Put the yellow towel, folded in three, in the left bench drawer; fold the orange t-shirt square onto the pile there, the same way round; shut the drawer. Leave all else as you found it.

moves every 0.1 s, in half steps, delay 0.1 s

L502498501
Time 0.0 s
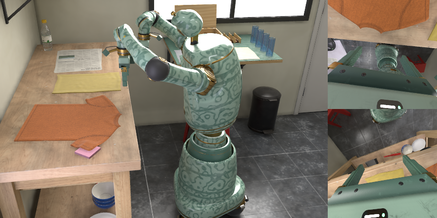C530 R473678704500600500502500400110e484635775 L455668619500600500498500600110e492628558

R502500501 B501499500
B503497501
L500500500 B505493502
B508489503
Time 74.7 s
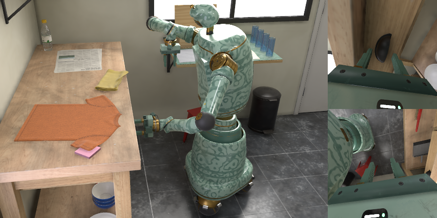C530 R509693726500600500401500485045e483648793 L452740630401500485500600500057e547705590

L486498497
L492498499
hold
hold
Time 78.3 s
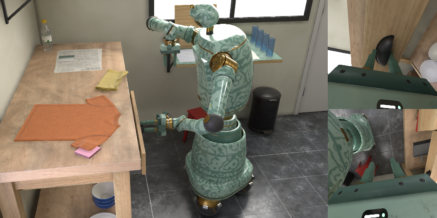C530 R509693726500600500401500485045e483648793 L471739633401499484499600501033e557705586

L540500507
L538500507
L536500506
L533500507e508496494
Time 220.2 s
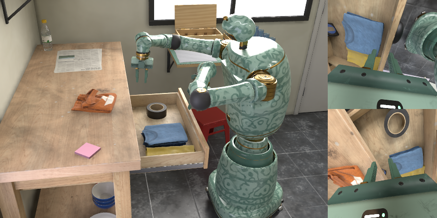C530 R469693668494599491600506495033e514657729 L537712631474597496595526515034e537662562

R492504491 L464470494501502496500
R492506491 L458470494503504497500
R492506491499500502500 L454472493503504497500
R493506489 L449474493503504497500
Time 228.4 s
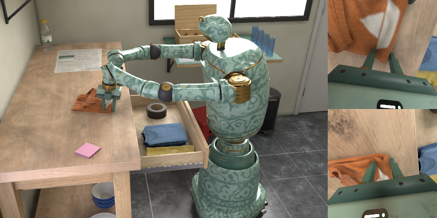C530 R432711655489599492599511497036e485666713 L431710623489599509599511496034e502668589

R498502499500502500495 L500504500501500498495
L498504499
R497504501498500499495 L498504499498500499495
R496504501 L496504499
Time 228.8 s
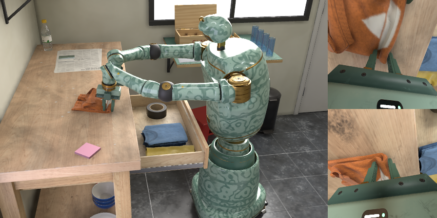C530 R431711655488599492599511496026e485666713 L431710623490599510599511496025e502667590

R496504501501500498494 L496504499500500500495
R496504501 L496504501
R496504501500500500495 L496504499501500498495
R496504501500500500500 L496504499
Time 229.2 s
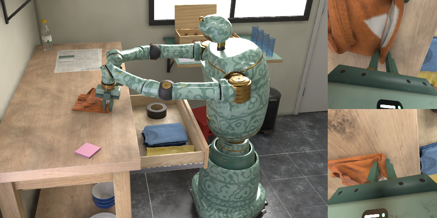C530 R431711655489599492599511496017e485666712 L430710623489599509599511496016e502667591

R496504501
L498504499
R497504501
hold
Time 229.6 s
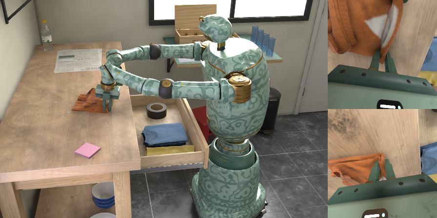C530 R430711655489599492599511496017e485666711 L430710624490599510599511496016e502665593

R497504501500500500494 L498504499500498500494
hold
hold
hold
R497506501500500500496 L500506500498500499497
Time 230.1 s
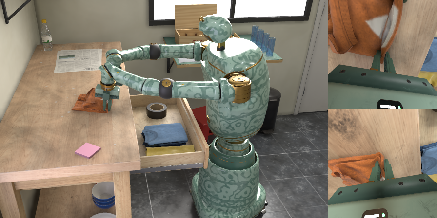C530 R430710655489599492599511497012e485666711 L429710624489599510599511497011e502665593

hold
R499504502
hold
R499504502501500498497 L500504500501500498497
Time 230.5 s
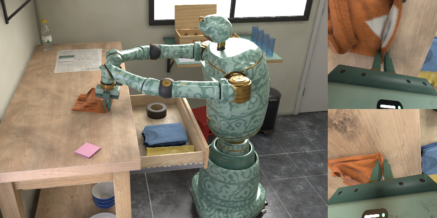C530 R430710654489599491599511497010e485666711 L429710624489599509599511497009e502665593

hold
hold
L500504500500500500500
hold
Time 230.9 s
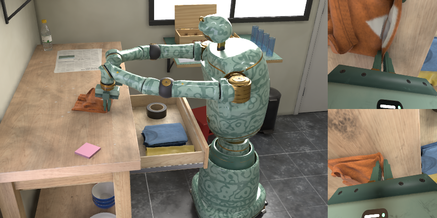C530 R430710654489599491599510497009e485665711 L429710624490599509599510497007e502665594

hold
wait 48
R501500503 L500500500
R501494503 L503494499500500500500
R504484501501500503500 L504484499
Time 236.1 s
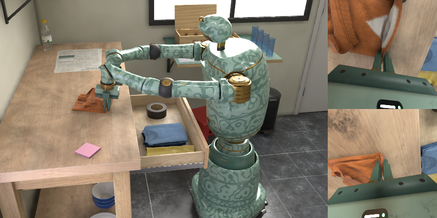C530 R430710654489599491599510497009e485665711 L429709624490599509599511496007e502665594

R506476500 L505476498499500502500
R507468498 L505468498
R507464498499500502500 L507466498501500503500
R507462498 L507464498
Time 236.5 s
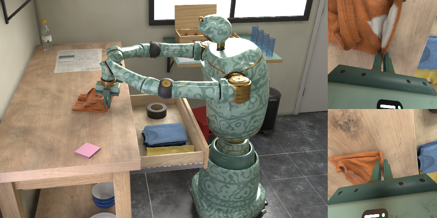C530 R431705654488599492599512497009e485663712 L430704623488599509599512496007e502664591

R509462499501500503500 L508462496499500502500
R510460497501500503500 L510458497499500504500
R510454495501500504500 L510454497
R510452495 L510452495501500503500
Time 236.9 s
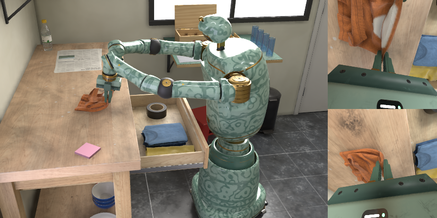C530 R432697654486599492599514497009e485658713 L431696623486599509599514497007e502662588

R512450496499500504500 L512450496501500503500
R512450496 L512450496501498504500
R511450493501498503500 L512450496
R511450493501498503500 L512452496
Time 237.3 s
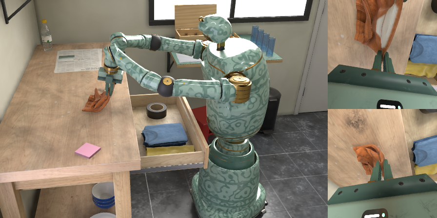C530 R434687653484598491599516497009e486653713 L433686622483598509599517497007e502658584

R512454496 L513452494
R512454496 L513454494499500502500
R510454495 L513454494499498502500
R511454493500498500500 L513454494
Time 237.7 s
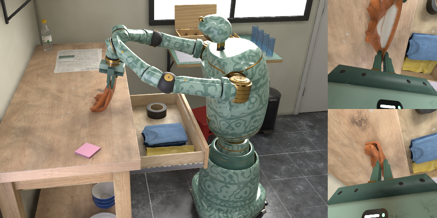C530 R436677652483598492598517497009e487646712 L436676620482598509598518497007e502653583

R511452493 L513452494
R510452495500498500500 L513452494500498500500
R510454495499498502500 L513454494
R511456493499496502500 L513456494500496500500
